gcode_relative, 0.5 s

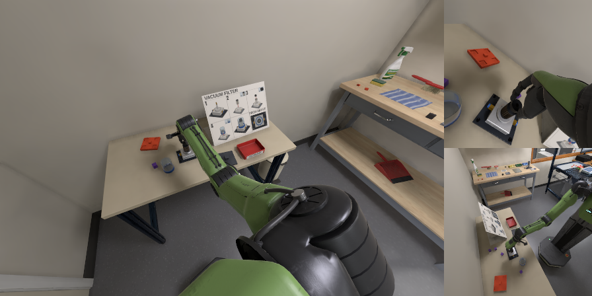R 687 -243 953, 0 0 -100, 97 -23 0, 3, tips 0 34 124, 29 60 125, 6 44 70, -10 42 61. Head -38 48. Camera 111 -49 1544, 53 -41 -74, -62 -79 0

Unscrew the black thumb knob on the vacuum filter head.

G91 G1 X0.0 Y0.1 Z0.0 A0.0 B0.0 C0.0 S18.1
M100 (thumb) 14.6 -12.2 0.4
M100 (index) -13.6 12.8 0.6
